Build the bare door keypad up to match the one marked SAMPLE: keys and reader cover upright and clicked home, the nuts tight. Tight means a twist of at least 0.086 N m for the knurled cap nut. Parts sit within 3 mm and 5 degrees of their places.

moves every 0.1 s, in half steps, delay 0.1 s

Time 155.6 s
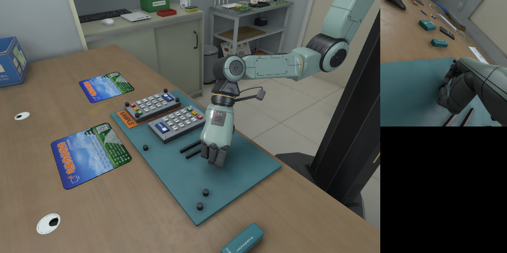C538 R521626369500600500468500405000t522541628i525569630m508552586r487549576e606571431

R500470504500498500500m500500496r500500497
R498460511500496500500t501504498m500500496r500500497
R492462532500486500500i501496499m500500496r500501497
R485474566501470498500
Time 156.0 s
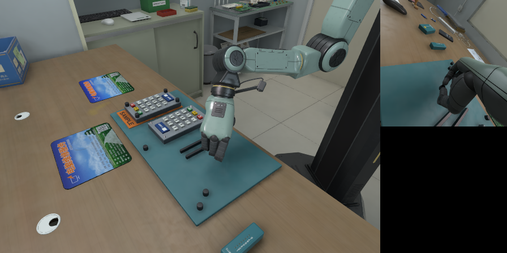C538 R521619371499600500471500404000t522542628i524570630m508552581r487549572e606571431

R479486595501458498500m500501497r500501497
R476496610501450498500
R476500615501448498500
R475500616501448498500m500501499r500502499
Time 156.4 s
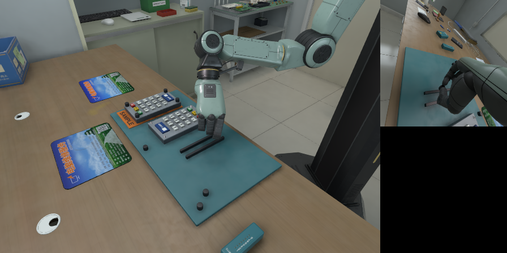C538 R517617392499600500503500400001t522542628i525569631m508553578r487550569e597569434

R476500610501450498500
R480500596502456497500
R486502569504468498500
R493504534503484499500
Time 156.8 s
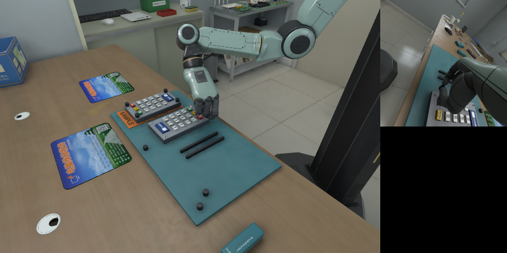C538 R512617414500600499537499407001t522542628i525569631m508554577r487552568e583563440

R499504509
R499502502
hold
hold
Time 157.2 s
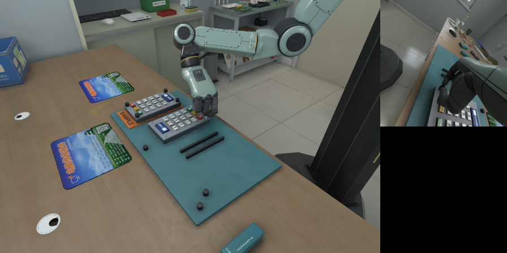C538 R512618417500600500541500409001t522542628i525569631m508554577r487552568e580562441

hold
hold
R502500497
R502502497
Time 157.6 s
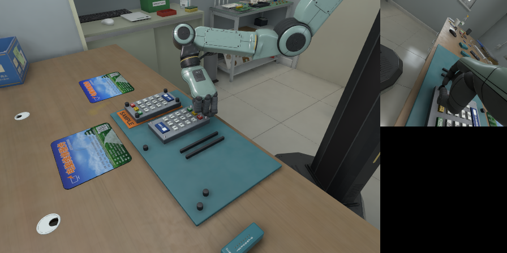C538 R512618417500600500541500409001t522542628i525569631m508554577r487552568e580562441

R503504499
R502504501
R500506500
R500508500
